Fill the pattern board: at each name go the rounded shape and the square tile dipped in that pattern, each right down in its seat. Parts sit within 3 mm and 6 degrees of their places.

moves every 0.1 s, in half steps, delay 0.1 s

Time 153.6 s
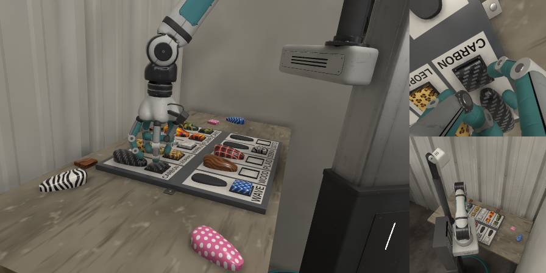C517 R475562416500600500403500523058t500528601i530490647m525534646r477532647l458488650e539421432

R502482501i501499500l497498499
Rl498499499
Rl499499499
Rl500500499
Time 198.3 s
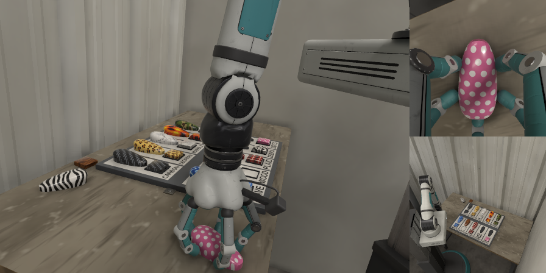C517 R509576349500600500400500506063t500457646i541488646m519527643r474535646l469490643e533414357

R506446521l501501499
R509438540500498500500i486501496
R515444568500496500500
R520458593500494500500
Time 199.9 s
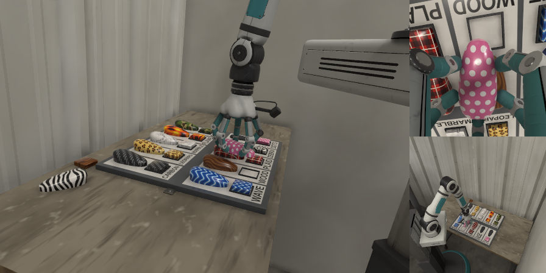C517 R528561439500600499401499486063t500457646i541488646m519526643r475535646l469490644e555403421

R529498637503490499500
R530498635503492499500i485498496
R529498637503492499500
R528500634503490499500
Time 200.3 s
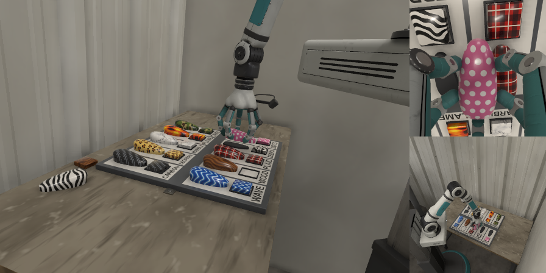C517 R533561465500600499402500480063t500457646i541488646m519526643r475535646l469490644e561406431

R526502623503492499500
R524508608502494501500
R519520583502494501500
R514532558
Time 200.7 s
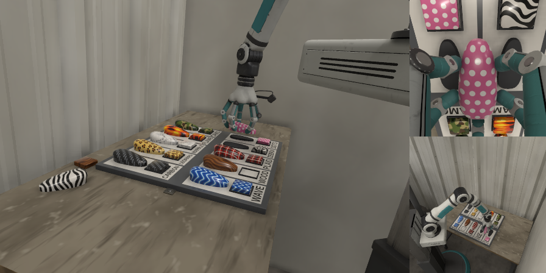C517 R538562492500600499404499474063t500457646i541487646m519526643r475535646l469490644e567415443

R508534532501498498500
R504526512
R502514501m497499499r508488496l502502499
R501502498502500501500
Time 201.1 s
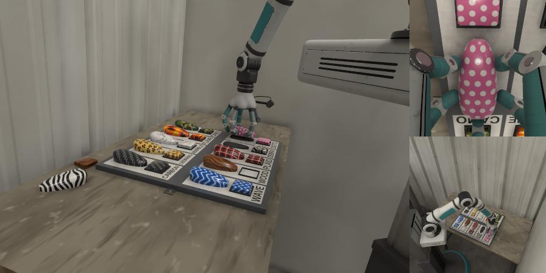C517 R540570501500600499404500472063t500457646i541487646m519526643r475535646l469490644e568424449

hold
hold
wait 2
R502498497
hold
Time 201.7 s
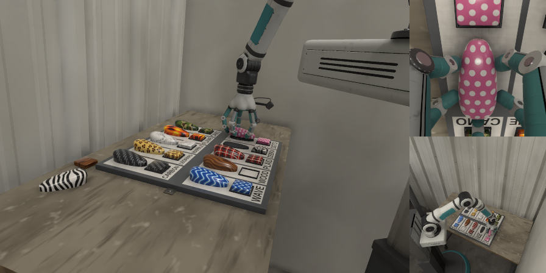C517 R540570501500600500404500472063t500457646i541487646m519527643r475535646l469490644e568424449

hold
hold
R504502498
R504506498
R504508498
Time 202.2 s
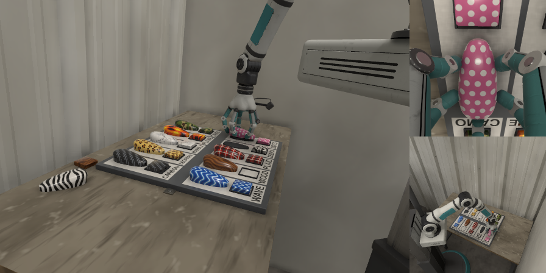C517 R540571500500600500404500472063t500457646i541487646m519527643r475535646l469490644e567424449

R503508499
R503506499
R503504499
Ri485497496m499498499l503502498
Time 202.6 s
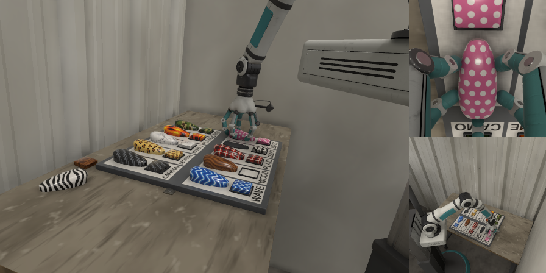C517 R540572500500600500404500472063t500457646i541487646m519527643r475535646l469490644e567425449

hold
hold
R502500497t500505499i493499499m499499500r504494499l501501500
Rt500501500i500501500m499500500r500500501l500500501
Rt500499500i501500500m500501500r499500500l499500500
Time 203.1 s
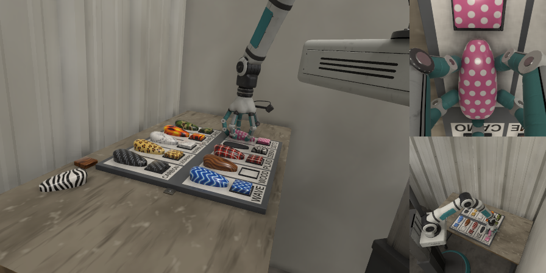C517 R540573500500600500404500472063t500457646i541487646m519526643r475535646l469490643e567426450

R503496499m500501500r499500500l499500500
Rt500499500i500499500m501501500r500500499l499500500
R503494499t500499500i501499500m501502500r500501500l498500500
R501484498t500495500i504497500m503505501r497504500l495498501
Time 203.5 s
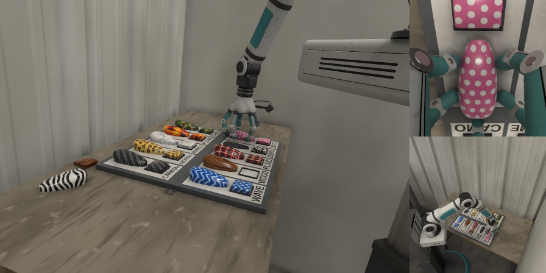C517 R540573500500600500404500472067t500455646i543488647m520528643r473537646l468490644e567425449

R501470498t500491500i508496500m508511502r495506500l487496502
R504456498t500494500i506497500m508511502r496505500l486495502
R503448499t500498500i503499500m507509502r498503500
R503454499r500501500l493498501
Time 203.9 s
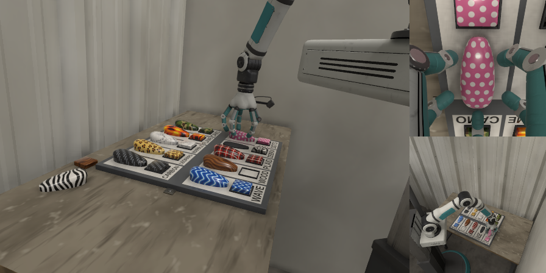C517 R540567500500600500404500472082t500448646i549484647m526536645r470541646l458486645e568421448

R501466498m502503501r500499500
R501480498
hold
Rm501501500
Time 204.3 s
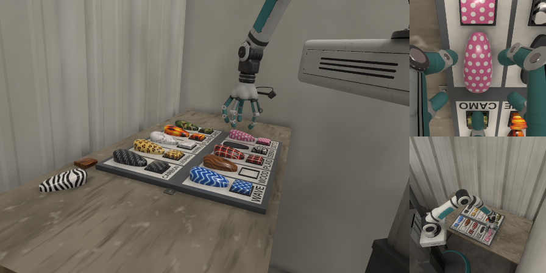C517 R540560500500600500404500472086t500449646i549484647m529541646r469542646l452484646e569416445

hold
B500501500
B500509500
B501521500
B501531500
